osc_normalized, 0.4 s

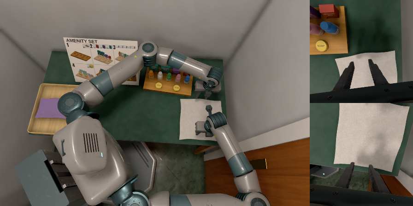R 540 -174 84, -1 0 -100, 77 -63 -1, 46. L 679 -3 85, -1 0 -100, 78 -63 -1, 46. Base. Camera 201 -185 1161, 20 27 -94, 81 -59 0

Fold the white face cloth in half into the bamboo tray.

[0.028, -0.036, -0.250, 0.003, 0.004, -0.007, 0.28, 0.038, -0.042, -0.254, 0.000, 0.000, 0.000, 0.28, 0.000, 0.000, 0.000]
